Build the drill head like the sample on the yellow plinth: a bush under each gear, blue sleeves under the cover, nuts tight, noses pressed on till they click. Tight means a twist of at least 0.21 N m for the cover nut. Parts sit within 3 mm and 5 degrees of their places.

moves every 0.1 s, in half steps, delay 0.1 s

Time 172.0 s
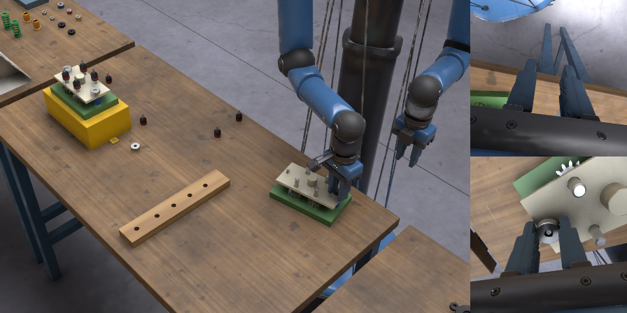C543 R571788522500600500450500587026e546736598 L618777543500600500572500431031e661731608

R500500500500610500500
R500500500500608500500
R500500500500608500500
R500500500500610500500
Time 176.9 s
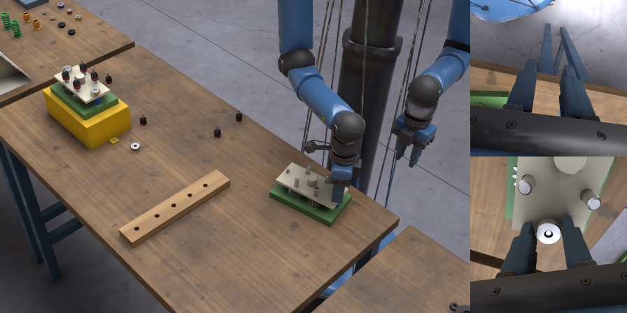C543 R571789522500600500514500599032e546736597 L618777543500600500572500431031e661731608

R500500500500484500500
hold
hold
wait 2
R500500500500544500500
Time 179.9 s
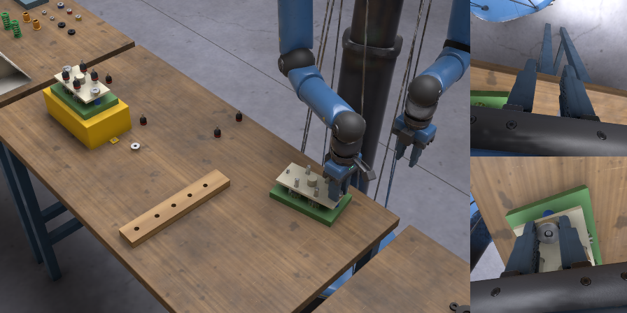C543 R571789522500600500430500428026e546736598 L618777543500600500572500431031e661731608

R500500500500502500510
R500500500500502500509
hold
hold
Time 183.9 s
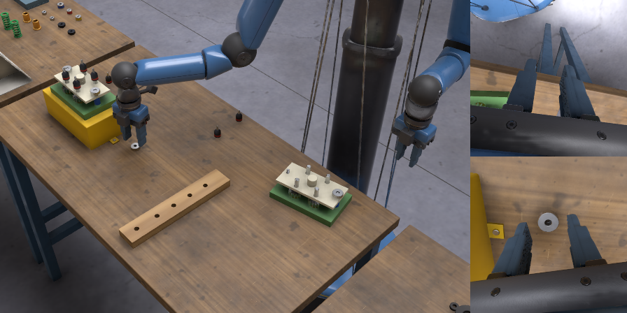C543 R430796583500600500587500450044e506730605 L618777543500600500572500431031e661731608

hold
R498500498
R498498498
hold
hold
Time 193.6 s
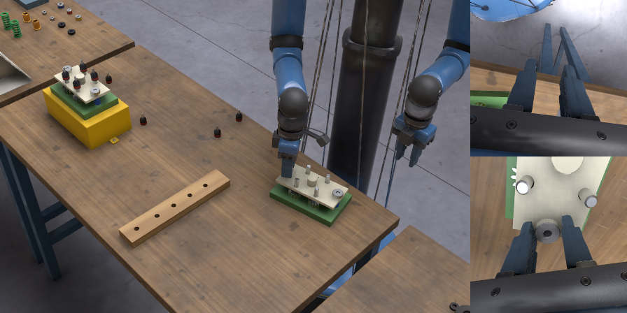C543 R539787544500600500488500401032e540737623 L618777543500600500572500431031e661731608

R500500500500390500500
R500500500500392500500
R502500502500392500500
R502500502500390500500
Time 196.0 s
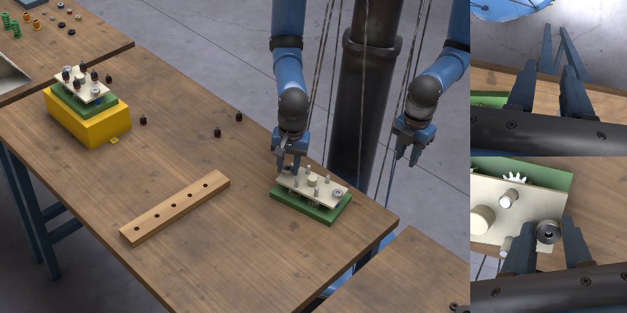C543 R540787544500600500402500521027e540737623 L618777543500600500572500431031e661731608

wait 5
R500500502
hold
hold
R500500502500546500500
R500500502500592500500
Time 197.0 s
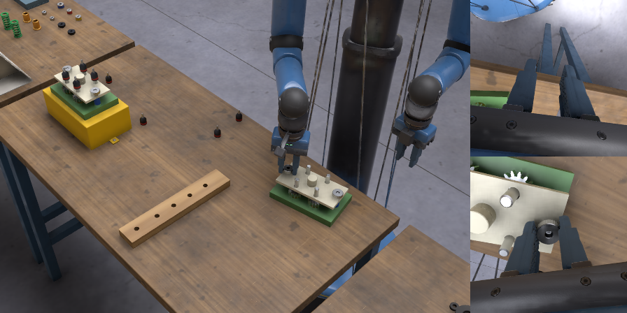C543 R540787544500600500403500525027e540737623 L618777542500600500572500431031e661731608

R500500502500608500500
R500500502500610500500
R500500502500610500500
R502500502500608500500
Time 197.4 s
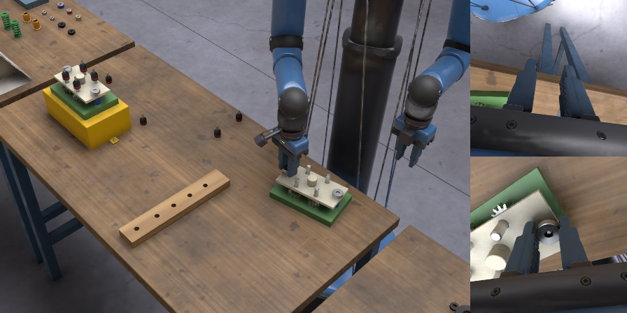C543 R539787544500600500452500588027e540737623 L618777542500600500572500431031e661731608

R502500502500608500500
R502500500500610500500
R502500500500610500500
R502500500500608500500
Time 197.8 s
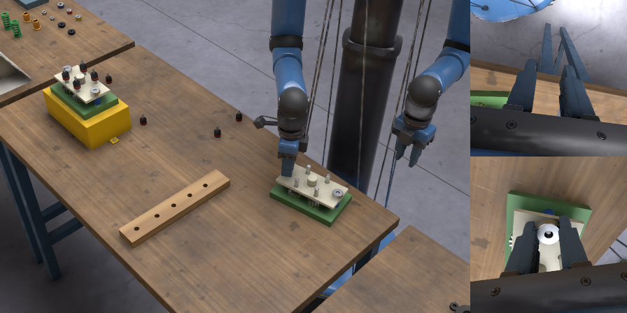C543 R539788544500600500532500595027e540737623 L618777543500600500572500431031e661731608

R500500500500608500500
R500500500500610500500
R500500500500610500500
R500500500500610500500
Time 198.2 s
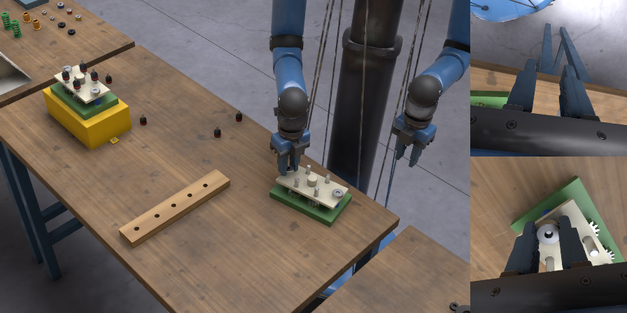C543 R540788544500600500592500540027e540737623 L618777543500600500572500431031e661731608

R500500498500610500500
R500500498500608500500
R500500498500608500500
R500500498500610500500
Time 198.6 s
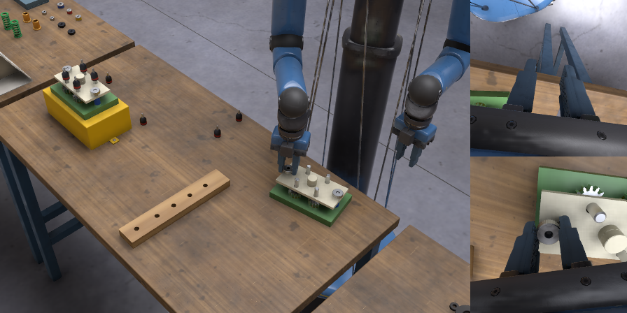C543 R540788544500600500592500460027e540737624 L618777543500600500572500431031e661731608

R498500500500610500500
R498500500500608500500
R498500500500608500500
R498500500500610500500
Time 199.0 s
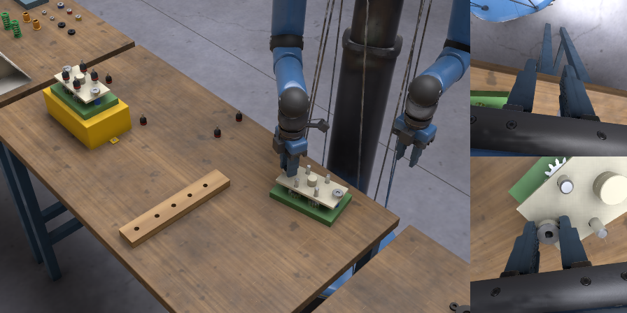C543 R540788544500600500532500405027e540737624 L618777543500600500572500431031e661731608

R498500500500610500500
R498500500500610500500
R498500500500608500500
R498500502500608500500
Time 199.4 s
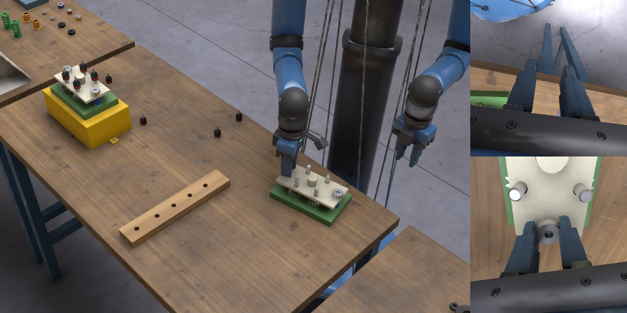C543 R540788544500600500452500412027e540737624 L618777543500600500572500431031e661731608

R498500502500610500500
R498500502500604500510
R498500502500574500506
R498500502500538500500
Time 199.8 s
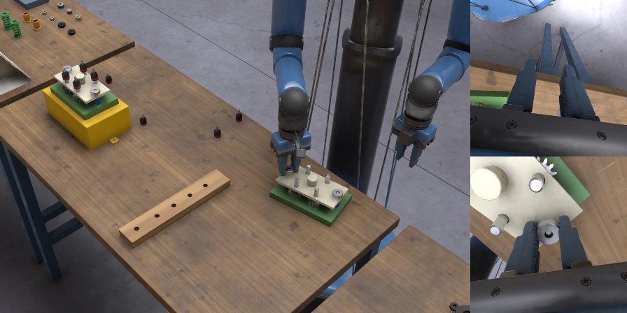C543 R540788544500600500404499471027e540737624 L618777542500600500572500431031e661731608

R500500502500516500500
R500500502
hold
hold
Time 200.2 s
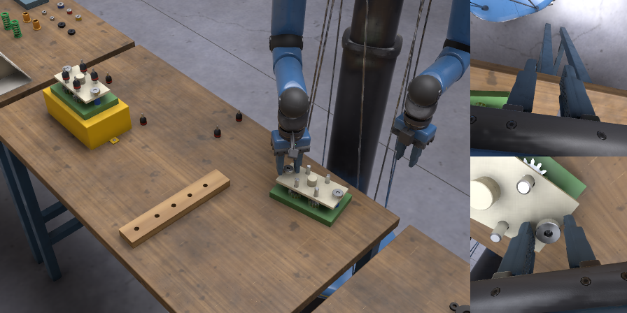C543 R539788544500600500402499483037e540737624 L618777543500600500572500431031e661731608

hold
hold
hold
hold
R500500500500454500500
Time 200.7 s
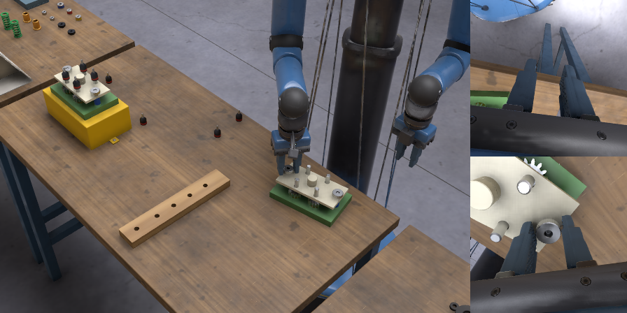C543 R540788544500600500402499482033e540737624 L618777543500600500572500431031e661731608

R500500500500408500500
R500500500500392500500
R500498500500392500500
R500498500500390500500
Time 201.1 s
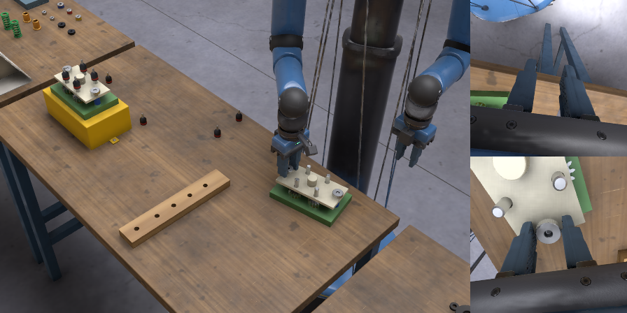C543 R540788544500600500433499426033e540737624 L618777543500600500572500431031e661731608

R500500500500390500500
R500500500500392500500
R500500500500392500500
R500500500500390500500
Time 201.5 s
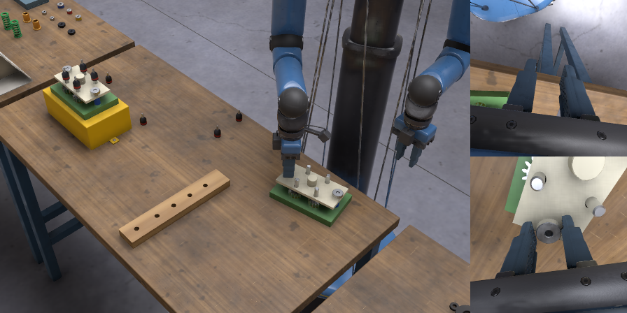C543 R540788544500600500509500400033e540737624 L618777543500600500572500431031e661731608

R500500500500390500500
R500498500500392500500
R500498500500392500500
R500500500500390500500
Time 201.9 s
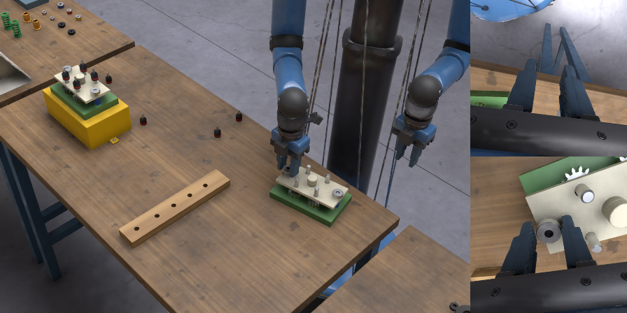C543 R540788544500600500580500439033e540737624 L618777543500600500572500431031e661731608

R500500500500390500500
R500500500500392500500
R500500500500392500500
R500500500500390500500
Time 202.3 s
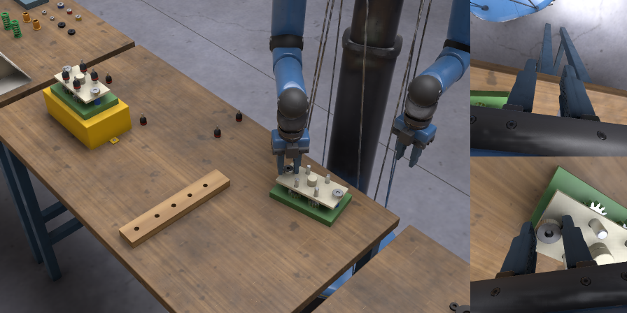C543 R540788544501600500598499518033e540737623 L618777543500600500572500431031e661731608

R500500500500390500500
R500500500498392500500
R500498500498392500500
R500498502500392500500
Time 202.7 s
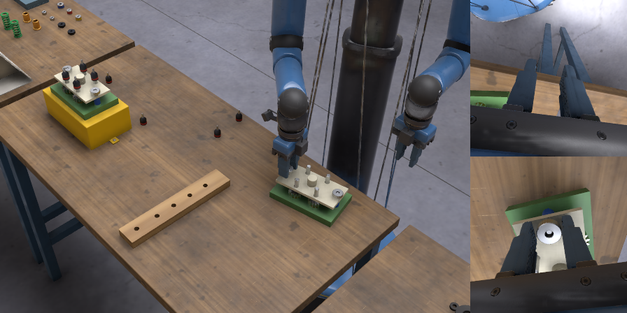C543 R540788544500600500553500585033e540737623 L618777543500600500572500431031e661731608

R500500500500392502500
R500500500500390500500
R500500500500390500500
R500500500500392500500
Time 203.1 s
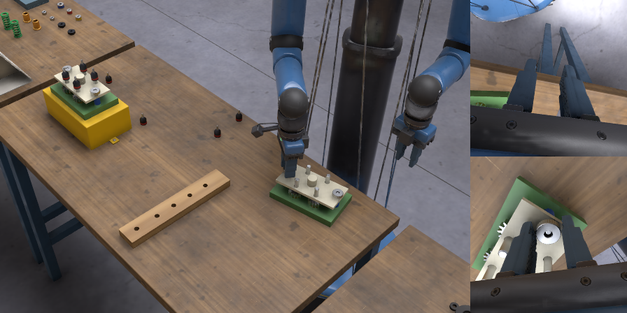C543 R539788544500600501473499596033e540737623 L618777543500600500572500431031e661731608

R500500500500392500500
R500498500498390500500
R500498500498396500467
R500500500500428500500
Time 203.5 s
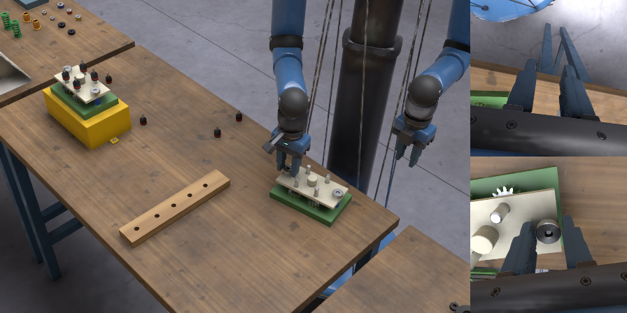C543 R540788544500600500411500546033e540737623 L618777543500600500572500431031e661731608

R500500500500462500500
R500500500500484500500
hold
hold
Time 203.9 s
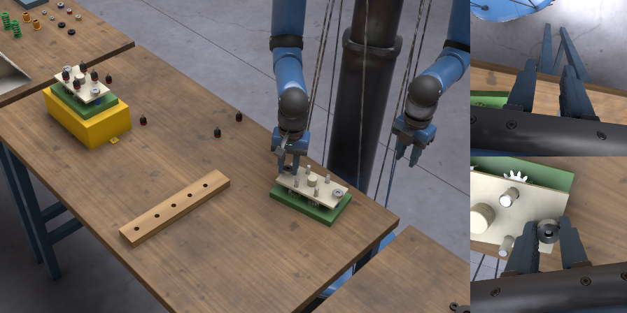C543 R540788544500600500402500520027e540737623 L618777543500600500572500431031e661731608

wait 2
R500500502500546500500
R500500502500592500500
R500500502502608500500
R500500502500610500500
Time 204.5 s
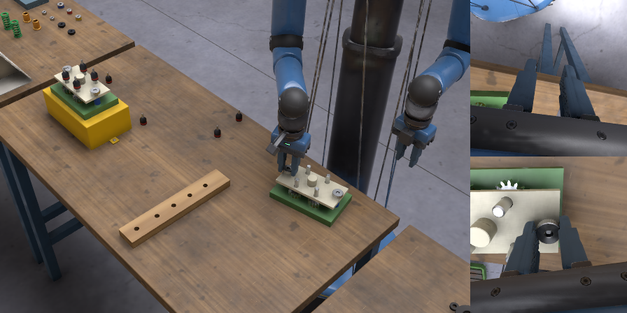C543 R540788544500600500414500552027e540737624 L618777542500600500572500431031e661731608

R500500500500610500500
R500500500502610500500
R500500500500608500500
R500500500500608500500
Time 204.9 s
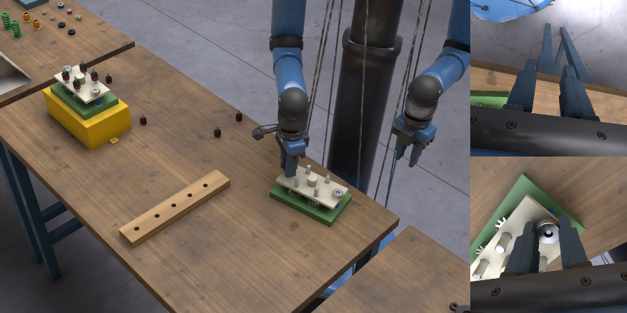C543 R540788544500600500481500598027e540737623 L618777543500600500572500431031e661731608

R500500500500610498500
R500500500500610498500
R500500500500610500500
R500500500500608500500
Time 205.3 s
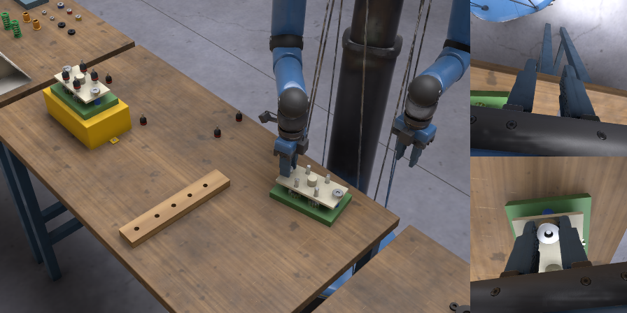C543 R540788544500600500560500580027e540737624 L618777543500600500572500431031e661731608

R500500500500608500500
R500500500500610500500
R500500500500610498500
R500500500500608498500
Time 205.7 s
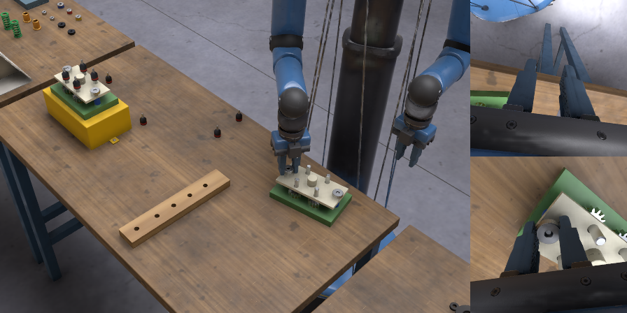C543 R540788544500600500599500510027e540737624 L618777543500600500572500431031e661731608

R500500500500608500500
R500500500500610500500
R500500500500610498500
R500500500500610498500
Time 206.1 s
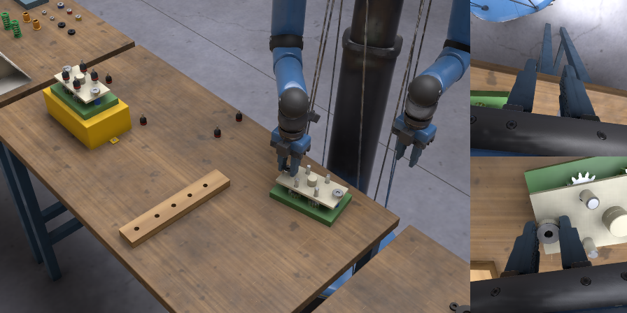C543 R540788544500600500575500434027e540737624 L618777543500600500572500431031e661731608

R500500500500608500500
R500500500500608500500
R498500500500610500500
R498500500500610500500
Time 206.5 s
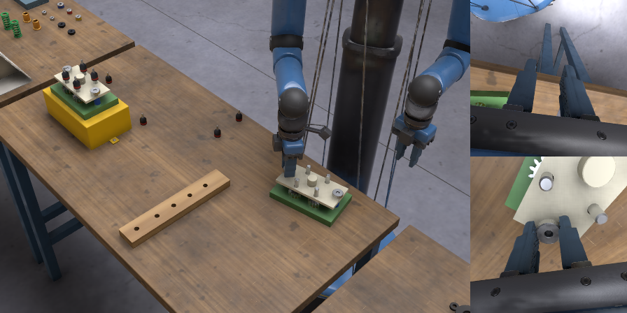C543 R540788544500600500502500400027e540737623 L618777543500600500572500431031e661731608

R498500500500608500500
R498500500500608500500
R500500500500610500500
R500500500500604500510
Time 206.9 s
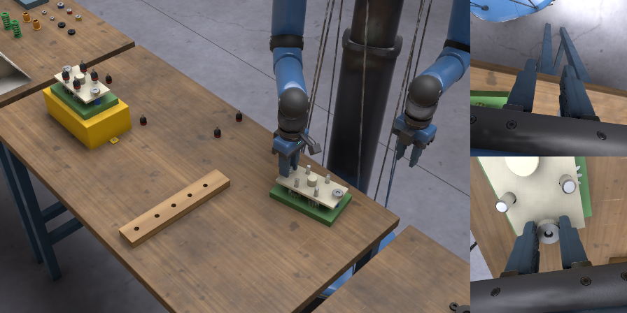C543 R540788544500600500427500431027e540737623 L618777543500600500572500431031e661731608

R500500502500572500506
R500500502500538500500
R500500502500516500500
hold
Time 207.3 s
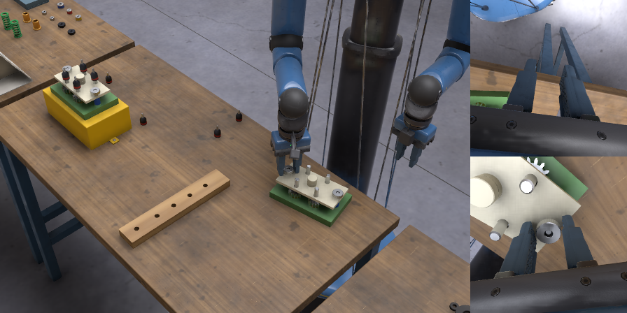C543 R540788544500600500402500480037e540737624 L618777542500600500572500431031e661731608

hold
hold
hold
R500500500500454500500
R500500500500408500500
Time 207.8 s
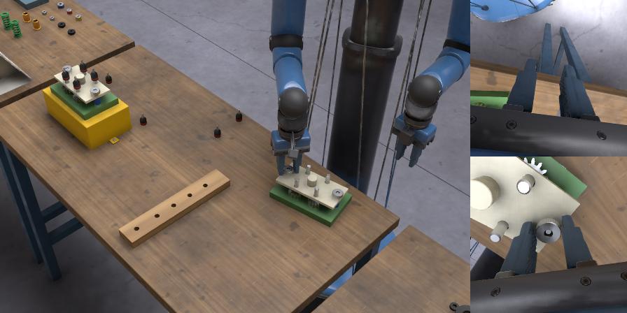C543 R540788544500600500402500482033e540737624 L618777543500600500572500431031e661731608

R500500500500392500500
R500498500500392500500
R500498500500392500500
R500500498500392500500
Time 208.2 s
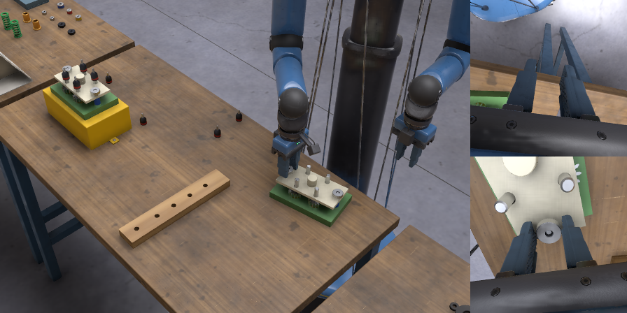C543 R540788544500600500441500420033e540737624 L618777543500600500572500431031e661731608

R500500500500390500500
R500500500500390500500
R500500500500390500500
R500500500500392500500
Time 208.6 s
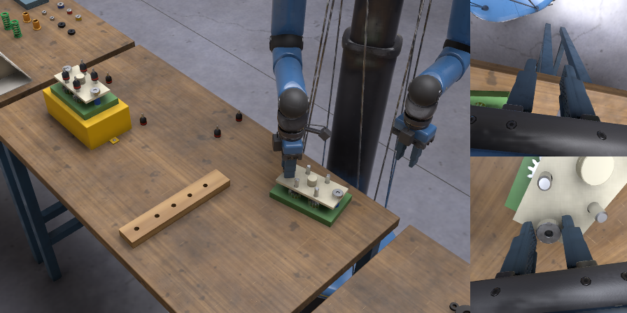C543 R540788544500600500520500402033e540737624 L618777543500600500572500431031e661731608

R500500500500392500500
R500498500500392500500
R500498500500390500500
R500500500500390500500
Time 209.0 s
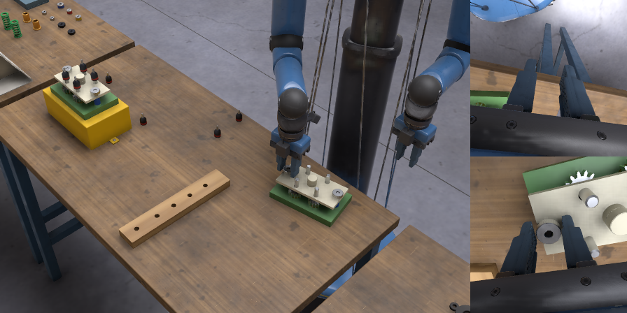C543 R540788544500600500585500448033e540737623 L618777543500600500572500431031e661731608

R500500500500392500500
R500500500500392500500
R500500500500390500500
R500500500500390500500
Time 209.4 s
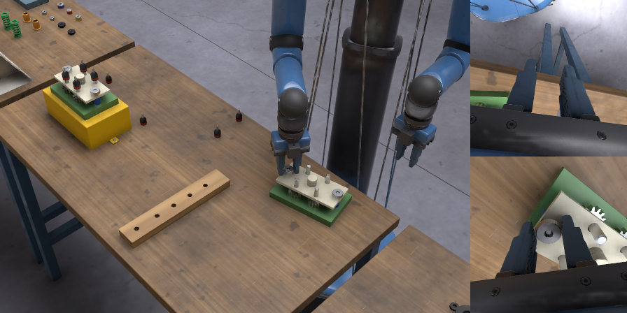C543 R540788544500600500596500528033e540737623 L618777543500600500572500431031e661731608

R500500500500392500500
R500500502500392500500
R500498502500392500500
R500498500500392500500
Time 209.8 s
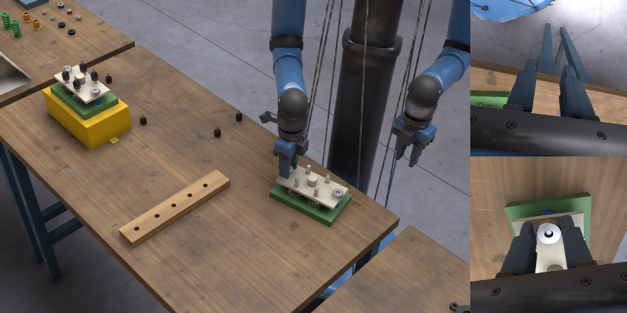C543 R540788544500600501544499590033e540737623 L618777543500600500572500431031e661731608

R500500500498390500500
R500500500498390500500
R500500500500392500500
R500500500500392500500
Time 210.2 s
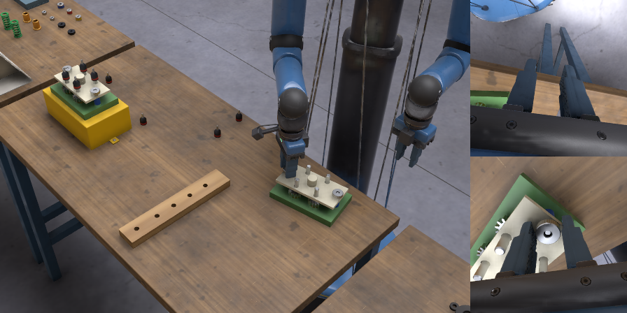C543 R540788544500600500463500593033e540737624 L618777543500600500572500431031e661731608

R500500500500390500500
R500498500500396500467
R500498500500428500500
R500500500500462500500
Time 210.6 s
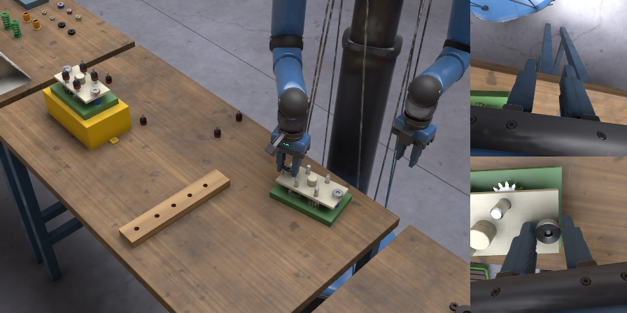C543 R540788544500600500407500537033e540737623 L618777543500600500572500431031e661731608

R500500500500484500500
hold
hold
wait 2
R500500500500546500500
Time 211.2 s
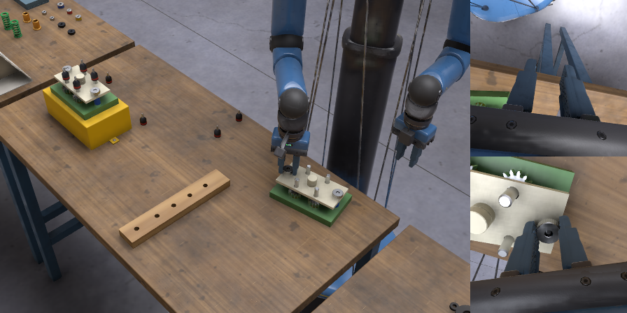C543 R540788544500600500402500520027e540737623 L618777543500600500572500431031e661731608

R500500500500592500500
R500500500500608500500
R500500500500608500500
R500500500500608500500
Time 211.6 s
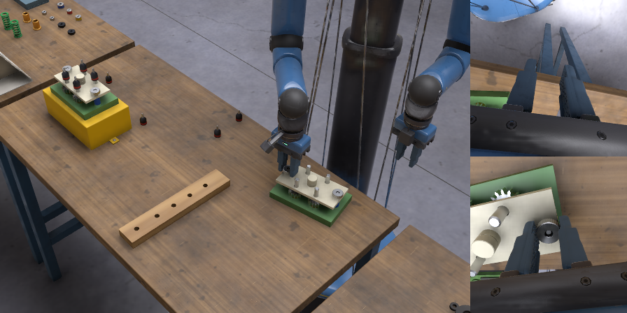C543 R540788544500600500427500569027e540737623 L618777543500600500572500431031e661731608

R498500500500610500500
R498500500500610500500
R500500500500610500500
R500500500500610500500
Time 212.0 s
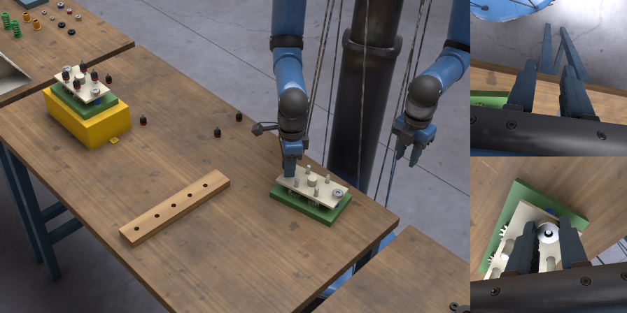C543 R540788544500600500501500600027e540737623 L618777543500600500572500431031e661731608

R500500500500608500500
R500500502500608500500
R500500502502610500500
R500500502502610500500
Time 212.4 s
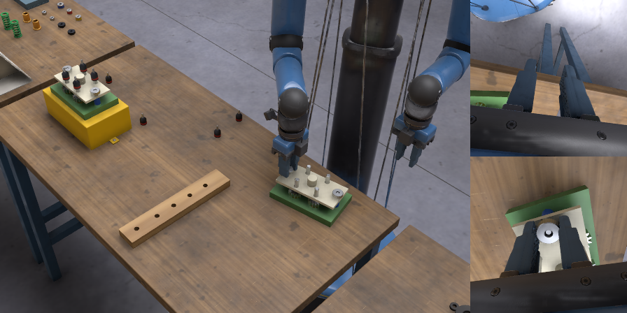C543 R540788544500600500575500567027e540737624 L618777543500600500572500431031e661731608

R500500502500608500500
R500500500500608500500
R500500500500610500500
R500500500500610500500
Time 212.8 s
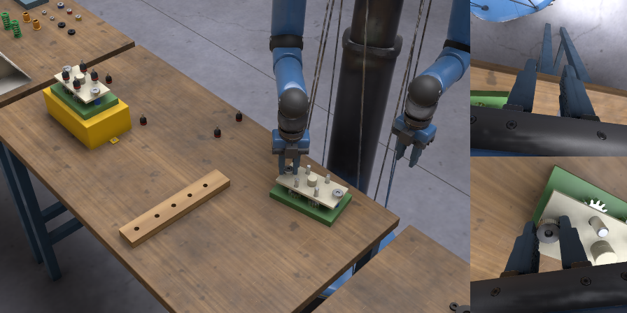C543 R540788544500600500600500490027e540737623 L618777542500600500572500431031e661731608

R500500500500608500500
R500500500500608500500
R500500500500610500500
R500500500500610500500
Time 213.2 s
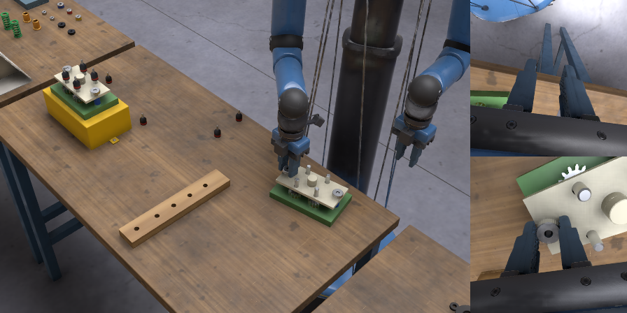C543 R540788544500600500560500420027e540737623 L618777543500600500572500431031e661731608

R500500500500610500500
R500500500500610500500
R500500500500608500500
R500500500500608500500
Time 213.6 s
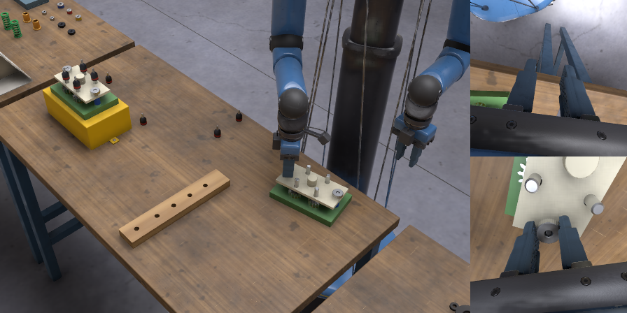C543 R540788544500600500480500402027e540737623 L618777543500600500572500431031e661731608

R500500500500608500500
R500500500500610500500
R500500500500604500510
R500500500500572500506
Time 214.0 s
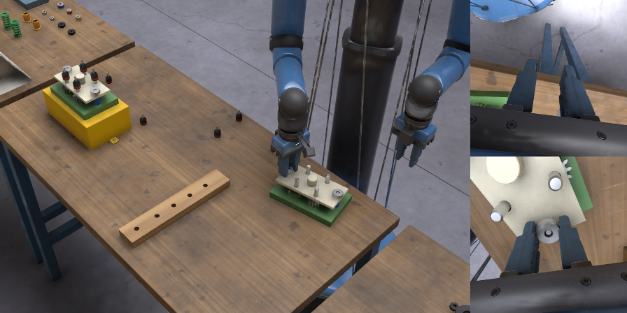C543 R540788544500600500415500448027e540737623 L618777543500600500572500431031e661731608

R500500500500538500500
R500500500500516500500
hold
hold
